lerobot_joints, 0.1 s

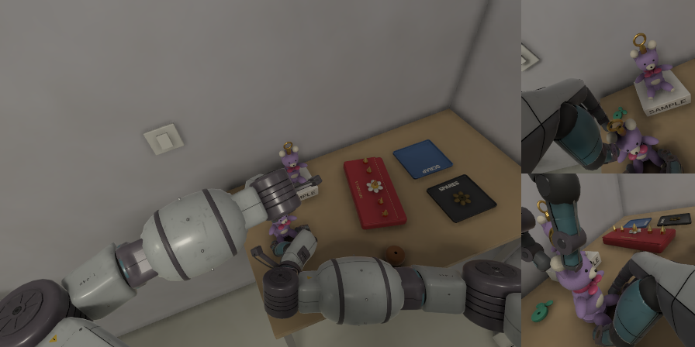R joints 71 -8 -91 94 -7 -108 152, 565 352 18, 55 45 -71, 64 -77 1, 38, tips 23 18 153, 21 99 154, 9 55 79. L joints 88 77 -74 131 44 -91 95, 580 392 143, 0 0 -100, -76 -65 1, 14, tips 21 -32 153, 24 -78 155, 9 -55 80. Torso joints 485. Base. Camera 128 224 872, 61 22 -76, 15 -98 -16
{"right_j1.pos": 70.7, "right_j2.pos": -8.3, "right_j3.pos": -91.4, "right_j4.pos": 93.7, "right_j5.pos": -7.4, "right_j6.pos": -108.0, "right_j7.pos": 152.4, "right_grip.pos": 32, "right_thumb_x.pos": 23.0, "right_thumb_y.pos": 18.4, "right_thumb_z.pos": 152.9, "right_index_x.pos": 21.5, "right_index_y.pos": 99.0, "right_index_z.pos": 154.4, "right_middle_x.pos": 8.7, "right_middle_y.pos": 55.3, "right_middle_z.pos": 78.6, "left_j1.pos": 88.0, "left_j2.pos": 76.8, "left_j3.pos": -74.4, "left_j4.pos": 131.4, "left_j5.pos": 44.1, "left_j6.pos": -90.8, "left_j7.pos": 95.4, "left_grip.pos": 12, "left_thumb_x.pos": 20.9, "left_thumb_y.pos": -32.1, "left_thumb_z.pos": 153.1, "left_index_x.pos": 23.9, "left_index_y.pos": -78.3, "left_index_z.pos": 155.2, "left_middle_x.pos": 8.9, "left_middle_y.pos": -55.1, "left_middle_z.pos": 80.3, "t1.pos": 485.1, "forward.pos": 0.0, "left.pos": 0.0, "turn_left.pos": 0.0}

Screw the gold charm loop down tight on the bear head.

{"right_j1.pos": 70.7, "right_j2.pos": -8.2, "right_j3.pos": -91.3, "right_j4.pos": 93.6, "right_j5.pos": -7.3, "right_j6.pos": -107.8, "right_j7.pos": 152.5, "right_grip.pos": 20, "right_thumb_x.pos": 23.7, "right_thumb_y.pos": 40.3, "right_thumb_z.pos": 149.1, "right_index_x.pos": 23.2, "right_index_y.pos": 77.8, "right_index_z.pos": 151.5, "right_middle_x.pos": 8.7, "right_middle_y.pos": 55.4, "right_middle_z.pos": 78.6, "left_j1.pos": 88.8, "left_j2.pos": 74.6, "left_j3.pos": -73.5, "left_j4.pos": 130.7, "left_j5.pos": 45.1, "left_j6.pos": -95.3, "left_j7.pos": 98.6, "left_grip.pos": 19, "left_thumb_x.pos": 21.0, "left_thumb_y.pos": -27.2, "left_thumb_z.pos": 153.1, "left_index_x.pos": 22.3, "left_index_y.pos": -86.2, "left_index_z.pos": 154.2, "left_middle_x.pos": 8.9, "left_middle_y.pos": -54.6, "left_middle_z.pos": 89.3, "t1.pos": 485.0, "forward.pos": 0.0, "left.pos": -0.1, "turn_left.pos": 0.0}
